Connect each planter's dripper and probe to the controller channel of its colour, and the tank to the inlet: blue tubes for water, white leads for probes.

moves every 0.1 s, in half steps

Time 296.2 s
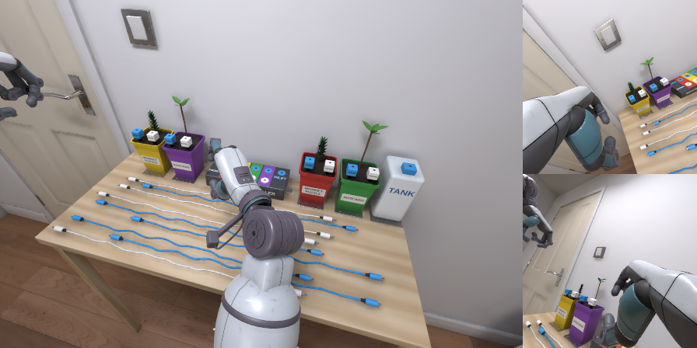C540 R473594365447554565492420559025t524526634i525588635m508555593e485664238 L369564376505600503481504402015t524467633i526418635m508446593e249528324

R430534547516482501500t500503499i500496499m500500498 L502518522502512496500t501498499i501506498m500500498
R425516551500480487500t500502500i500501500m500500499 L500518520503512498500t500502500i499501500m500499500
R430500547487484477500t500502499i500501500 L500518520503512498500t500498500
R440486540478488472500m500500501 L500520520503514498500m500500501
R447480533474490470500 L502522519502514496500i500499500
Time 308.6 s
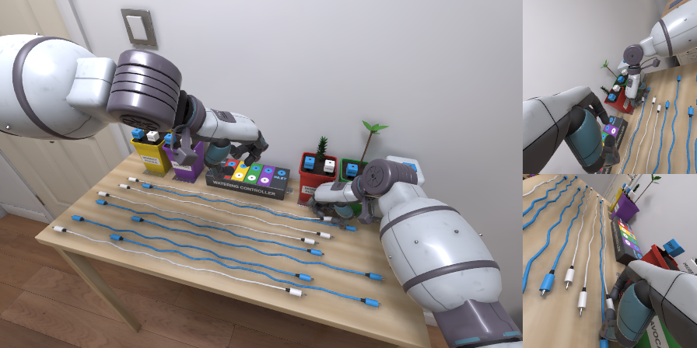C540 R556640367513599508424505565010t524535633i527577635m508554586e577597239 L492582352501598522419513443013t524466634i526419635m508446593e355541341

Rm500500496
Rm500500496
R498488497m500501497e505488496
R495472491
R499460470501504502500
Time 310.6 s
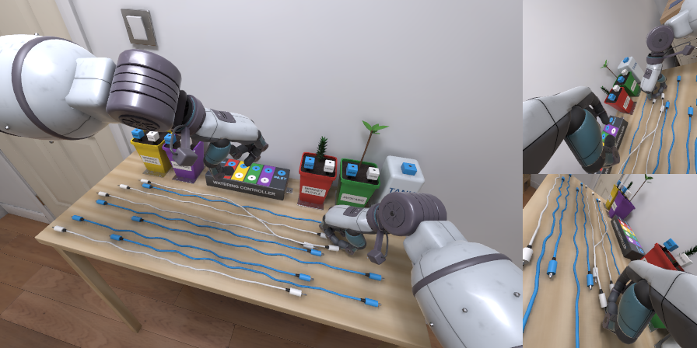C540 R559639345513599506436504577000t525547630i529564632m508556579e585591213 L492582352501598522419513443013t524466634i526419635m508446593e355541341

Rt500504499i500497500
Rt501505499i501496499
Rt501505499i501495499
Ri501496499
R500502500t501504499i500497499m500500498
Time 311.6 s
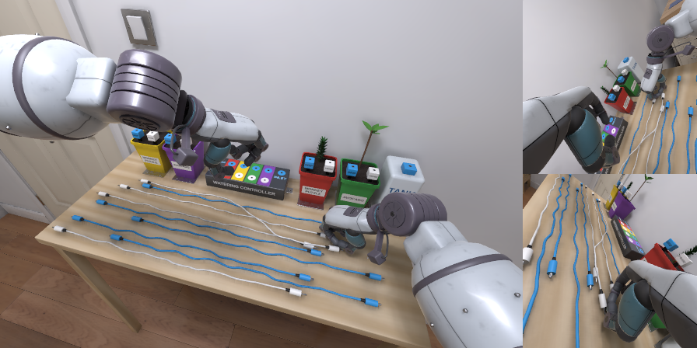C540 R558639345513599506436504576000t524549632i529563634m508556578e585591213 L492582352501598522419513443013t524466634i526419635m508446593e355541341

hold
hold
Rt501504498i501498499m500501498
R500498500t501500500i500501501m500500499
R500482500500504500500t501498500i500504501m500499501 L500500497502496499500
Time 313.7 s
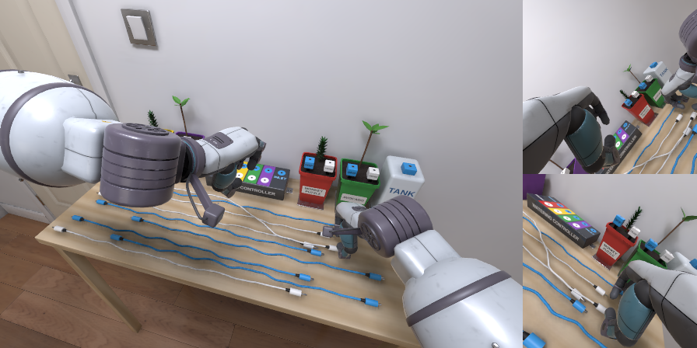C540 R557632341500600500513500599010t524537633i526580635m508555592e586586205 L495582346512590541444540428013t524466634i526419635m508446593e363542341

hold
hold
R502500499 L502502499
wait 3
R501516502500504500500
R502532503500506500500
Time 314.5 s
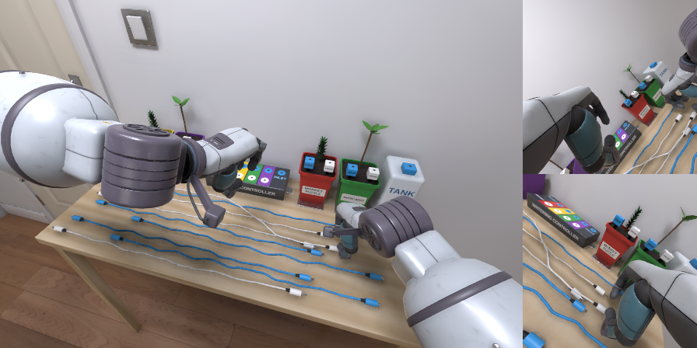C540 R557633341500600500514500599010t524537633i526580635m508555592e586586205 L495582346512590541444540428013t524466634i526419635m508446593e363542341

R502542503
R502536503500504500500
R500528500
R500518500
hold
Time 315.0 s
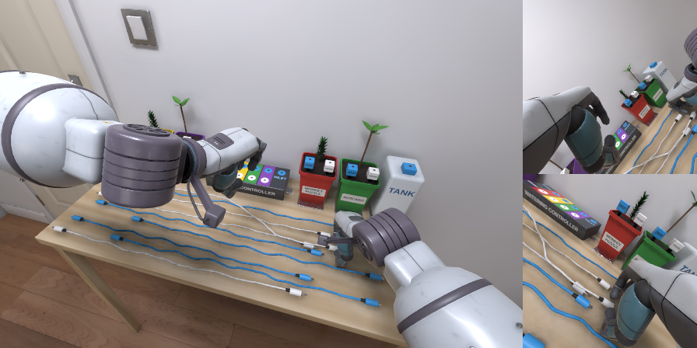C540 R557641341500600500517500599010t524537633i526580635m508555592e586589205 L495583346512590541444540428013t524466634i526419635m508446593e363542341

hold
hold
hold
Rt500502500i500497500 L507500499495500496500
Rt500504500i500495500 L518500496491500492500
L528502496487500490500
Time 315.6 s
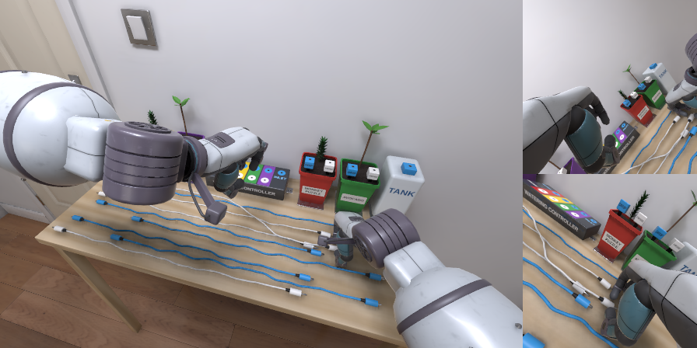C540 R557641341500600500517500599007t524538633i526577635m508555592e586589205 L497582345514591538445539426013t524466634i526419635m508446593e364543342

Rt500503500i501495500 L533504494485500487500
Rt500502500i501495500 L537504492483500485500
Rt500503500i501495500 L535502490483502485500e515522503
Rt500503500i500495500 L535502493483502485500e512520503
Rt500502499i500498499 L533502494483502485500
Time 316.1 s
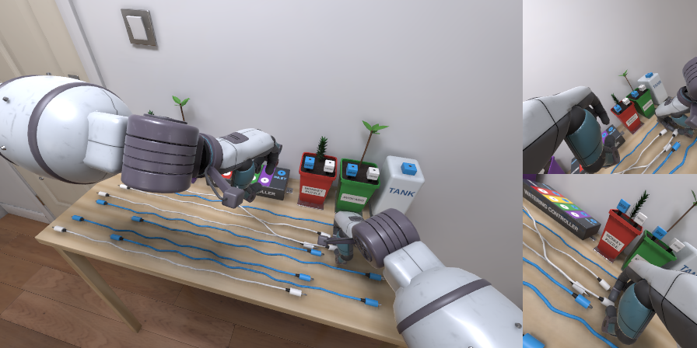C540 R557641341500600500517500599001t524542634i527571636m508555592e586589205 L506583343525594525449535421013t524466634i526419635m508446593e368549343

Rt501508496i501492495m500500497 L535506493482500484500
R500498500t502514492i503487491m500499496 L535506493482500484500
R500470500498500501500t502515492i503485491 L537504492482500484500
R497440500495498504500t502516492i503484491m500500496e502482509 L535502493483502485500
R490428500484496518500m500500496e501482530 L534504491483502485500
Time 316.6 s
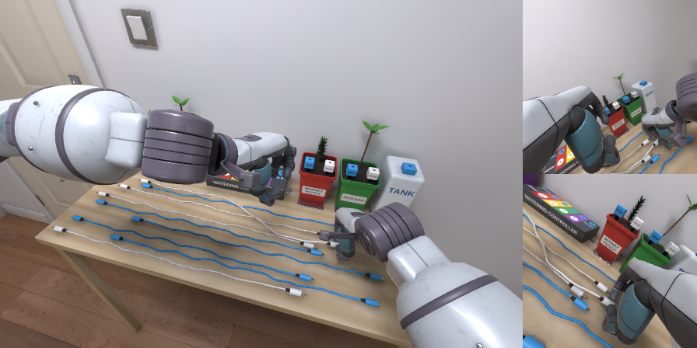C540 R557635341499600499516501599000t524544632i528570635m509554588e586587206 L516584340537592510453528417013t524466634i526419635m508446593e371558344

R482438499472492532500m500500496 L533504494483500485500
R476456501464490541500t502515493m500500496 L535508493483500485500e514532502
R477466503462490542500 L539506495483502485500e516528501
R474474502462488542500t503515493m500500496 L537506492482502484500e513534500
R473476498462488542500 L535510493482500484500e517540499
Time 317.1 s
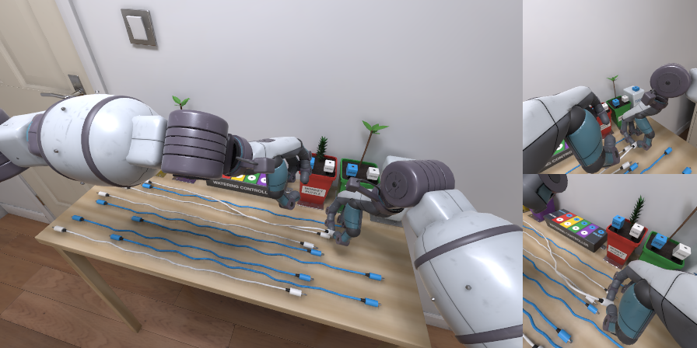C540 R551624340469590470503532595000t524544632i532570636m509554582e584588220 L525585338549587496455521413013t524466634i526419635m508446593e376565344

R472478499462490542500i499484490m500501497 L536518495483500485500e519542498
R473480501460490544500 L536530495486502488500
R473480501462488542500 L530540497491502492500
R472482499462488542500 L523546500495500494500
R473484498465490537500 L516544501
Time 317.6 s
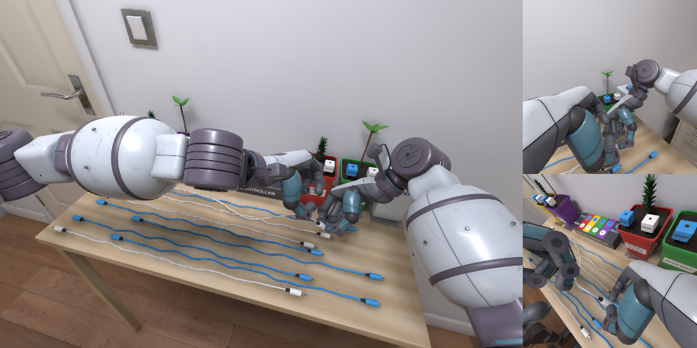C540 R543617338445560442478557579000t524544632i527570636m509555579e579592238 L534593336556582487456516412013t524466634i526419635m508446593e380576343

R479486499471492531500 L510540503e506522498
R489492499484496518500 L504546505e499522498
L499552508e493528498
R499500498 L497550510
L496540508
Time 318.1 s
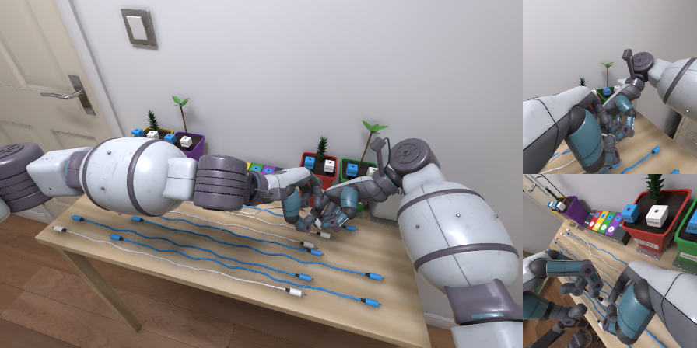C540 R540614337440543433467563570000t524544632i527570636m509555579e576595244 L535604338557581487456516411013t524466634i526419635m508446593e379583343

L496524505
hold
hold
hold
hold
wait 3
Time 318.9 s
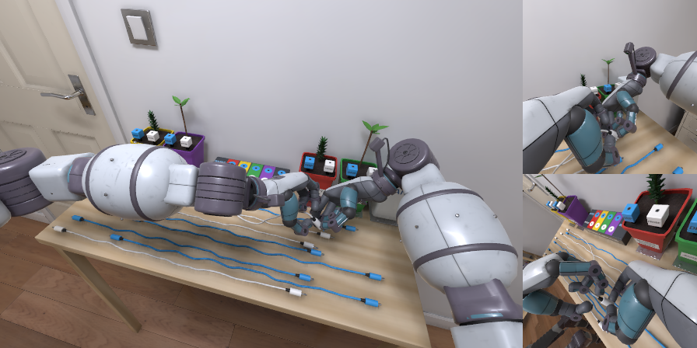C540 R539614337440543433467563570000t524544633i527570636m509555579e576595244 L534607339557581487456516411013t524466634i526419635m508446593e379585343

L504508499502498503500
L508514501505496506500
L510520500507496509500
L510518500507496509500
L507512499
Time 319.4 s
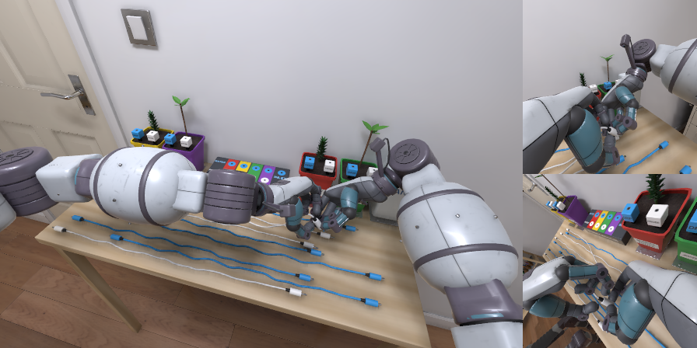C540 R540614337440543433467563570000t524544632i527570636m509555579e576595244 L536611339552585492458518411013t524466634i526419635m508446592e383585342

hold
hold
hold
hold
Lm501499501
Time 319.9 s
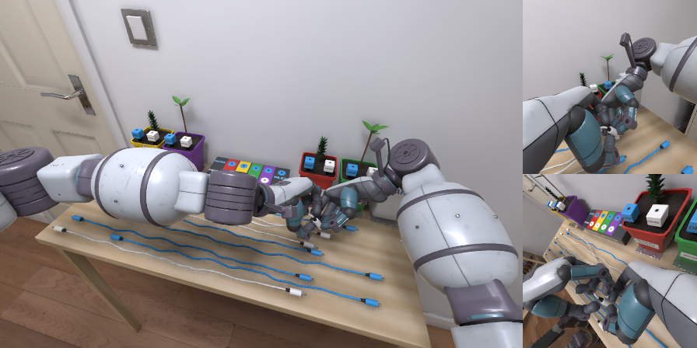C540 R540614337440543433467563570000t524544632i527570636m509555579e576595244 L536611339552585493458518411013t524466634i526419635m508446592e383584342

hold
hold
L509504495501502507500t500499500i500501500m500500501e517484499
L515508493500504513500t500495500i501505500e527472499
L517510492m499500500
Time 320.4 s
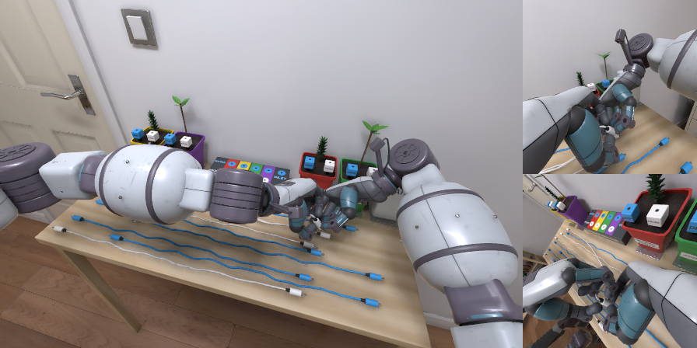C540 R540614337440543433467563570000t523544632i527570636m509555579e576595244 L537612339547588492456515412009t524463634i526421635m509445593e386582342

L512510493501502504500i501505500
Li500505500
Li500505500
Rt506515494i504483489m500501499 L503502498t500498500i500505500
Lt500496500i500499500
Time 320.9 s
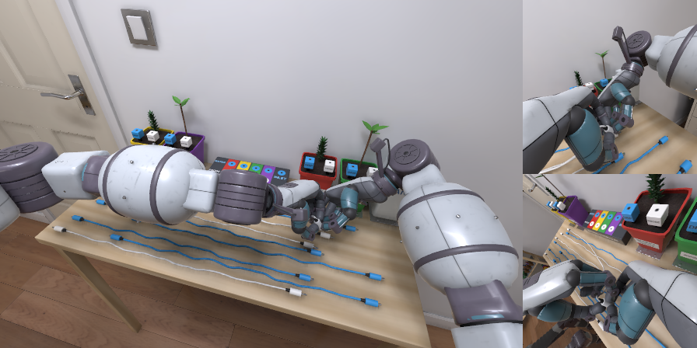C540 R540614337440543433467563570000t523544633i527570636m509556579e576595244 L538613338547588492456515412003t524460634i527427636m508445592e387581342

Lt500496500
Lt500497498i501504498
Lt501489494i502514494m500500498
Lt502481489i504521488m500500496
Lt503478488i505522487
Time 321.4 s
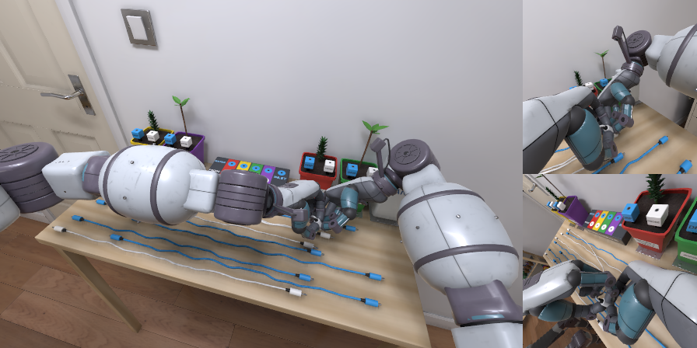C540 R540614337440543433467563570000t523544633i527570636m509556579e576595244 L538613338547588492456515412000t524457632i527429635m508445588e387581342

Lm500500496
Lm500500496
Li505522487
Rt503509496i502491494 Lm501500496
R498500501t500501500i500499500
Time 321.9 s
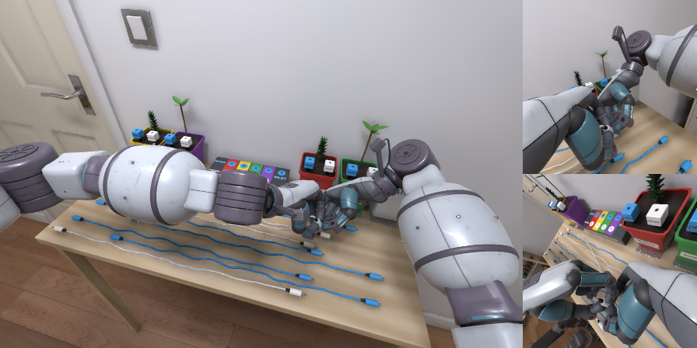C540 R540614337440543433467563570000t523543633i527570636m509556579e576595244 L538613338547588492456515412000t524456633i527429635m509445582e387581342

R501502502t500499500i500501500 Lm500500497
Lt504478488m500499497
R503504500t501500500i500501500
R506508498t501500500i500502500
R513512497t501496500i499505500
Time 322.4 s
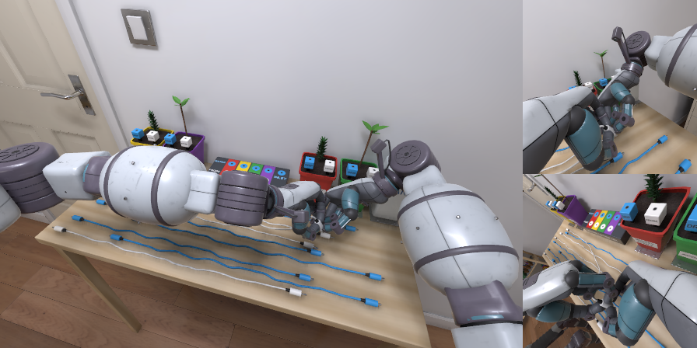C540 R541615337440543433467563570003t523541634i527572636m509556579e576595244 L538614338547588492455515412000t524457633i527429635m509444579e388582342

R526518500t501492500i499510499m500499506 Lt503482491i504518490m500500498
R535520506t502489500i499509499m500498509 Lt502486493i503515492m500499497
R539516510t501495500m500498509 Lt501490495i502511494
R531510511t501500500m500499508 Lm500500499
R516504508t500503500m500500506 Lm500501501
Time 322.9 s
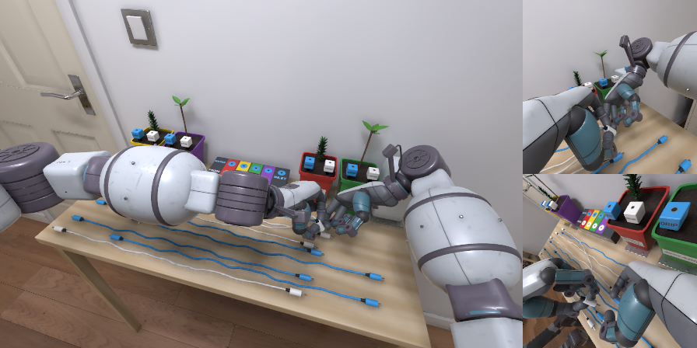C540 R548619339440543433467563570014t524533634i526582635m509554590e575596246 L539614338546588492455515412001t524457633i527429635m509443576e388581342

R504500502
hold
hold
hold
R500492497509498493500t500498500i500502500 L489498521504508505500
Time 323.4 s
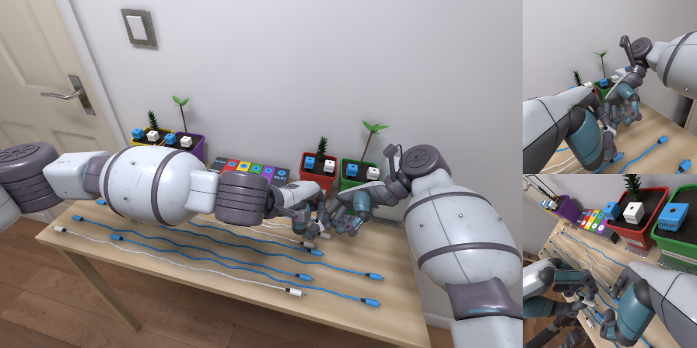C540 R549619339440544433467563570013t524534633i526582635m508554592e575596247 L538614338546588492455516412000t523457633i527429635m509444577e388581342

R499482496522494486500t500495500i499506500 L476494544509518511500
R498470491536492477500t500491501i499509500 L462488568514528515500t502488495i502512494m500500501e453454511
R497466490543492474500t499489503i498510503e529472442 L455486578518536516500t502487494i502513493
R497464487548492473500t498490506i498509507e530470431 L451486587520538520500t503484493i503516492
R497466487548490473500i498506506 L451486587519540521500t503482491i504518490
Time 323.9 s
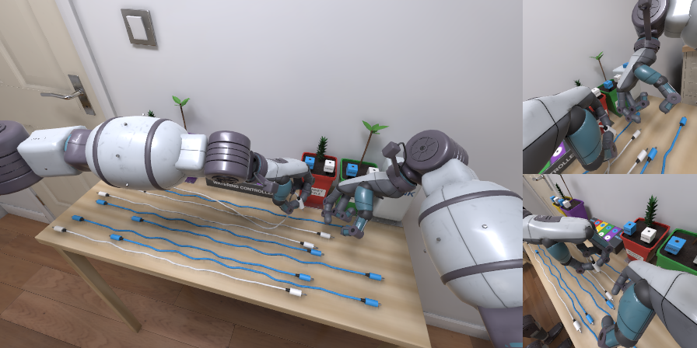C540 R549613337457575449472543586032t523522638i523595640m508554592e580590235 L528611356531595495431519430000t523457633i528430635m509444578e377571344

R499468486548490473500i499503503 L451486587519538521500t503480490i504519489
R499468486546490472500 L451488587519538521500t504477488i503522487
R496470485546492472500 L451488587519538521500t505476487i505522486
R495470484548492473500 L451488587519540521500
R498470484548490473500t501500500 L451492587520540520500i505523485
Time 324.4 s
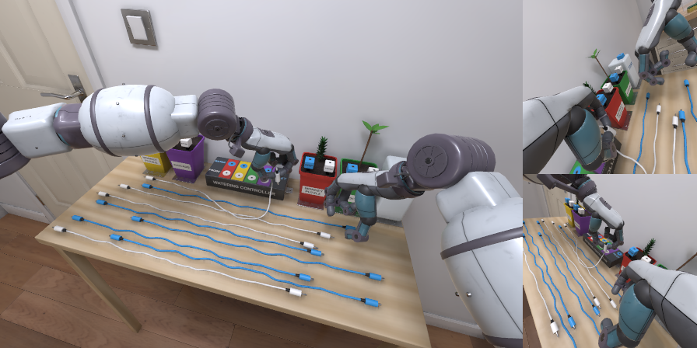C540 R549606335483597483472512595035t522520640i523596642m508554592e585585216 L515609379513599503409513461000t523457633i527430636m509444578e372564344

R498472484546490474500 L455502586519538518500
R498474484546490474500 L466528583515530516500e512514499
R498476484546492474500 L478554576513522513500e526524500
R499480486538492478500 L493564553e526530500
R500486490529494485500 L502554532502504503500
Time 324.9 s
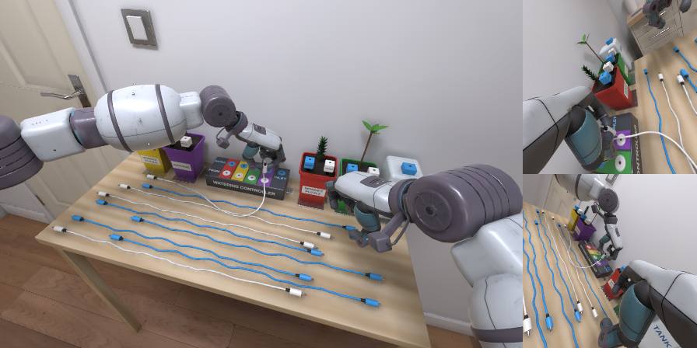C540 R550600333505598519463484592035t523520640i523596642m508554592e587578195 L508618396504599512402506481000t523457633i527430636m509444578e375568344

R499492496515496493500 L504532515
hold
L500500500
hold
hold
hold
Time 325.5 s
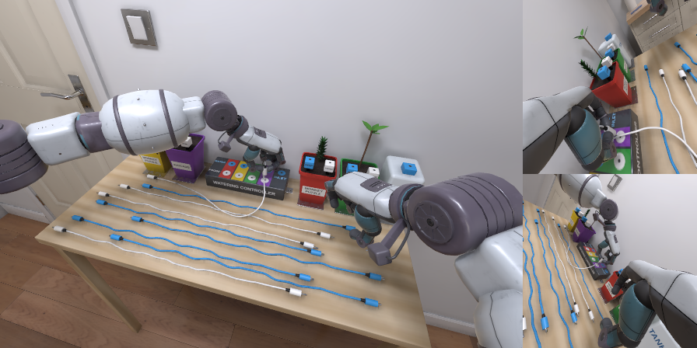C540 R549599333506597523462481591035t523520640i523596642m508554592e587576191 L508621398504599512402506481000t523457633i527430636m509444578e376571344

L502508499502500499500
L503516498500500497500
L500520497
L500516500
L500514500
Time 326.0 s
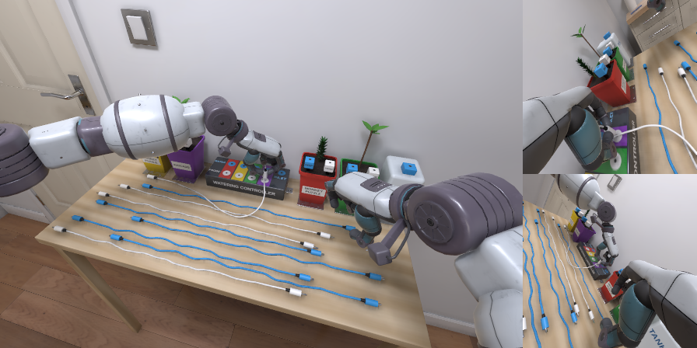C540 R550599333506597523462481591035t523520640i523596642m508554592e587576191 L509624397505599512402507481000t523457633i527430636m509444578e376573344

L502512499
L502510499
R501502502
hold
hold
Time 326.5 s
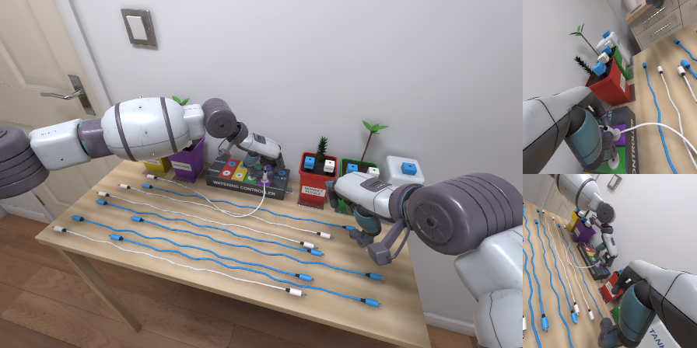C540 R549599333506597523462481591035t523520640i523596642m508554592e587576191 L509625397505599512402507481000t523457633i527430636m509444578e376574344

hold
L502510499
L503516500
L501522502
L501526502
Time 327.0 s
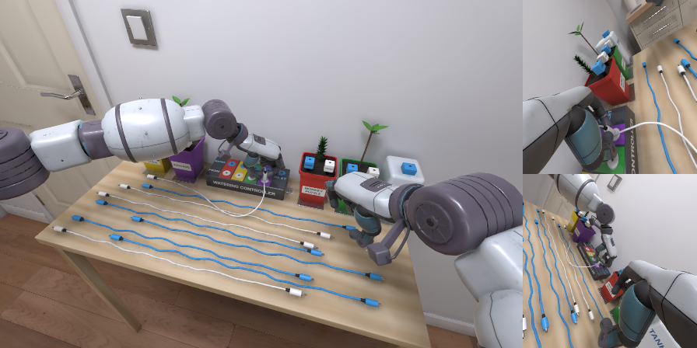C540 R549599333506597523462481591035t523520640i523596642m508554592e587576191 L509626397505599512402508481000t522457633i527430636m509444578e376575344

L501530502
L501534502e503508500
L501540502
L501542502
L501542502
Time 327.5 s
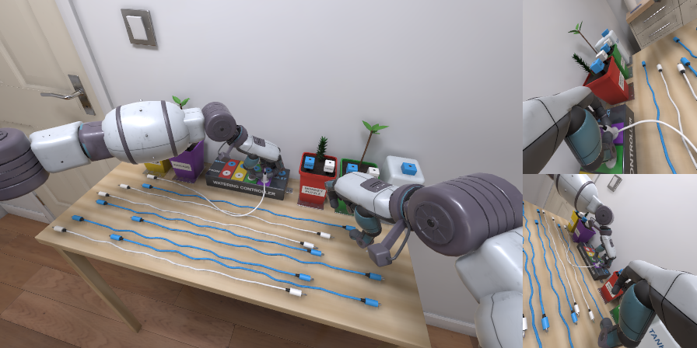C540 R549599332506597523462481591035t523520640i523596642m508554592e587576191 L509628397506599513402508481000t522457632i527430635m509444578e376575344

hold
hold
L503522500
L502506499
L502500499
L502498499
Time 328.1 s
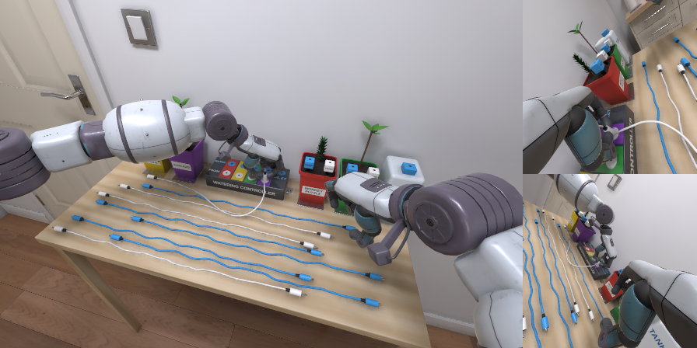C540 R550599333506597523462481591035t523520640i523596642m508554592e587576191 L509627397505599512402507481000t522458633i527430635m509444578e376575344

L502500499
hold
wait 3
L502500499
L502496499
hold
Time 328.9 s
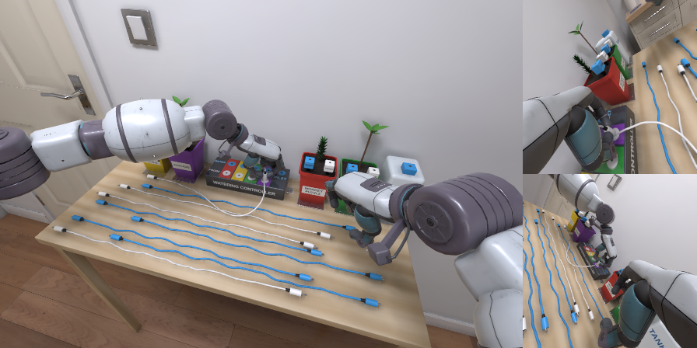C540 R550599333506597523462481591035t523520640i523596642m508554592e587576191 L509626397505599512402507481000t522458633i527431635m509444578e376574344

hold
hold
L500498500
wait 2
L500494500
L500488500
L500482500
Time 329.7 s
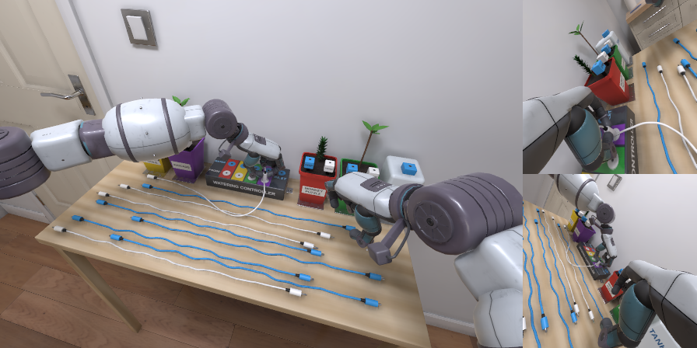C540 R550599333506597523462481591035t523520640i523596642m508554592e587576191 L509626397505599512402507481000t522458633i527431636m509444578e376574344

L502478499
L502482499
L500488500
L498494501
Le497492500
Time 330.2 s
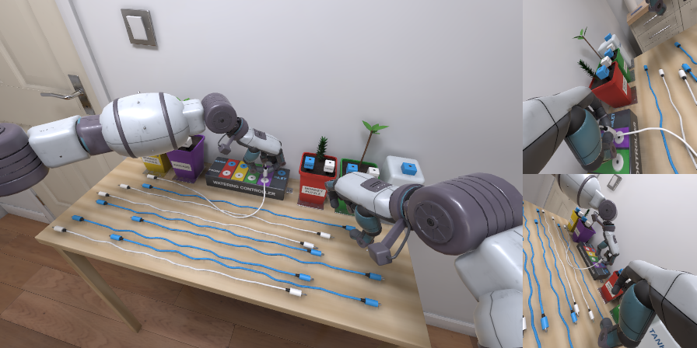C540 R550599333506597523462481591035t523520640i523596642m508554592e587576191 L509622397505599512402507481000t522458633i527431636m509444578e376572344

hold
hold
hold
L500502500500492500500
L500500500502482499500
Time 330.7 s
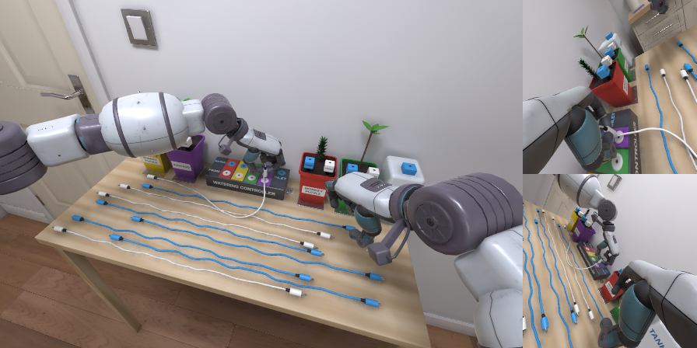C540 R550599333506597523462481591035t523520640i523596642m508554592e587576191 L509622397505599512403507478000t522458633i527431636m509444578e376571344

L500500500502470499500
L498500501502462499500
L500500500502460499500e500470500
L500498500502460499500
L500498500502460499500
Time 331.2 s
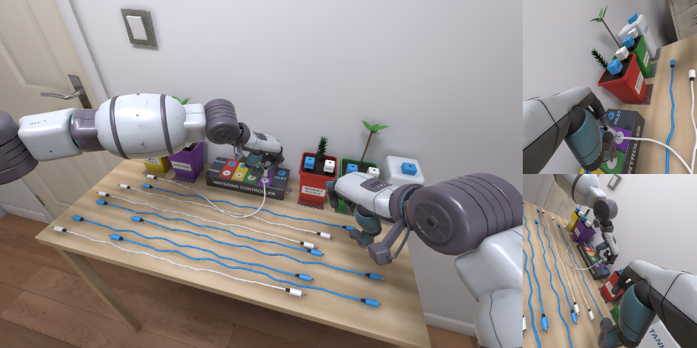C540 R550599333506597523462481591035t523520640i523596642m508554592e587576191 L508622397502599514415509448000t522458633i527431636m509444578e375565344

L500498500500460500500
L499500498501460502500
L499500498501460502500e525478496
L499500498501460502500
L499498498500460500500
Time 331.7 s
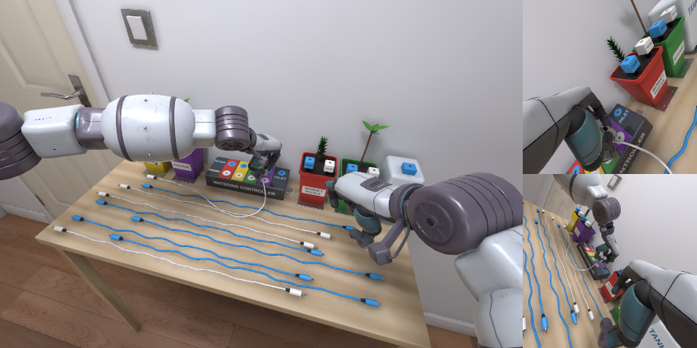C540 R550599333506597523462481591035t523520640i523596642m508554592e587576191 L508622397496599514439509422000t522458633i527431636m509444578e380561343

L500502497500468500500
L502500499501476502500
hold
hold
L500500500500500500500
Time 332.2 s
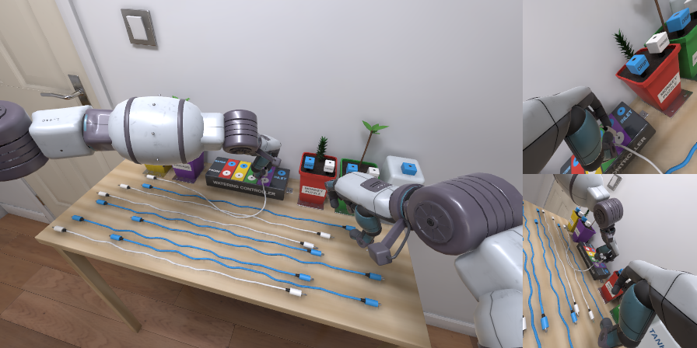C540 R550599333506597523462481591035t523520640i523596642m508554592e587576191 L508622397494599514450509414000t522458633i527431636m509444578e384561343

hold
hold
L499504498
L499508498503500500500
L497512500
L500514500
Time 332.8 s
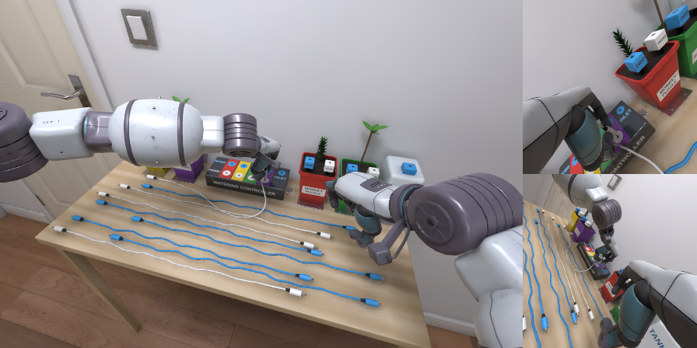C540 R550599333506597523462481591035t523520640i523596642m508554592e587576191 L507623397494599515451510414000t522458633i527431636m509444578e384561343

L500514500
L500514500
hold
hold
L501504502
hold
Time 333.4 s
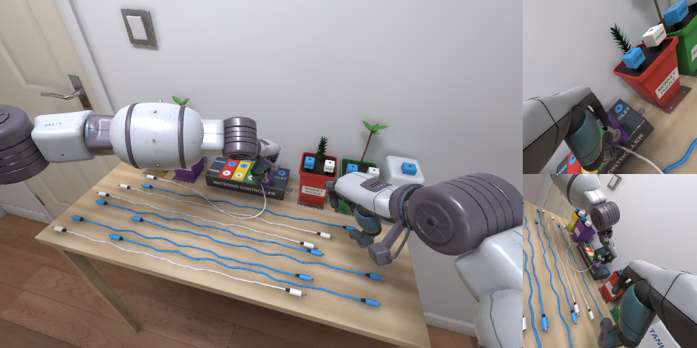C540 R550599333506597523462481591035t523520640i523596642m508554592e587576191 L507625397494599515451510414000t522458633i527431636m509444578e384563343

hold
L501510502e503498500
L501516502e503502500
L501520502e503506500
L500524503e503510500
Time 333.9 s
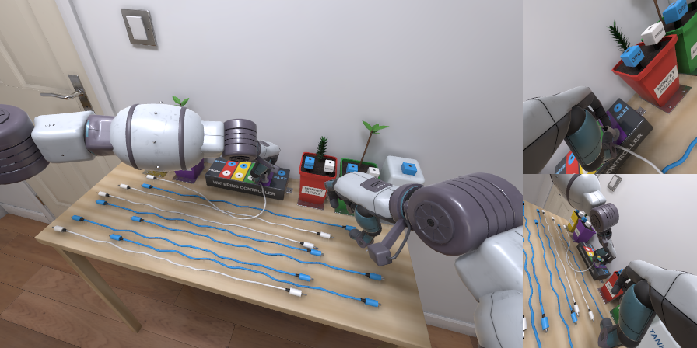C540 R549599333506597523462481591035t523520640i523596642m508554592e587576191 L507626397494599515451510414000t522458633i527431636m509444578e384563343

L500530503
L501532504
L502534503
L502538503
L501540504
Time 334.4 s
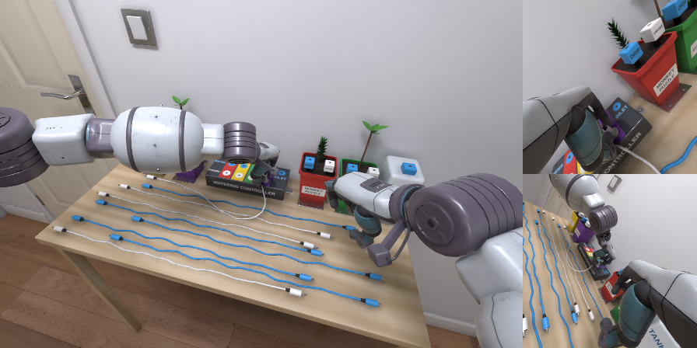C540 R549598332506597523462481591035t523520640i523596642m508554592e587576191 L507628397495599515451510414000t522458632i527430635m509444578e384564343

hold
hold
L501518502
L501500502
L501492502
L500488500e502484499
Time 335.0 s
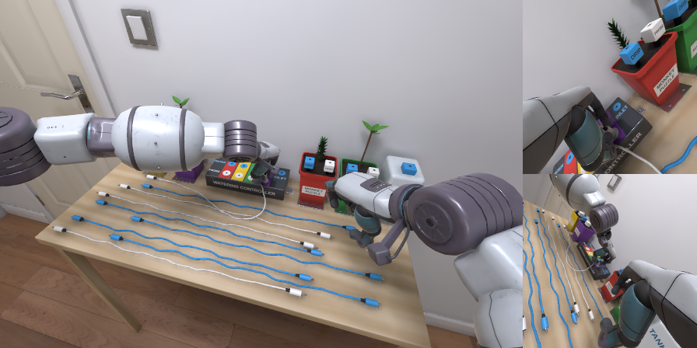C540 R550599333506597523462481591035t523520640i523596642m508554592e587576191 L507627397494599514450509414000t522458633i527431635m509444578e384564343

L500488500e502484499
Le503494500
hold
hold
hold
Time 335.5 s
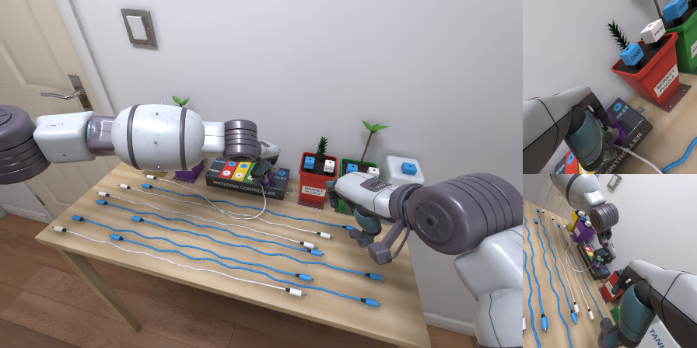C540 R550599333506597523462481591035t523520640i523596642m508554592e587576191 L507627397494599514450510414000t522458634i527431636m509444578e384563343

L499500498
hold
hold
hold
L500500500
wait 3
Rt500502496i501498496
Rt501506494i502495494 Lt504482491i503514491m500501504
Rt501509494i502492494 Lt502496497i500499497m500501507
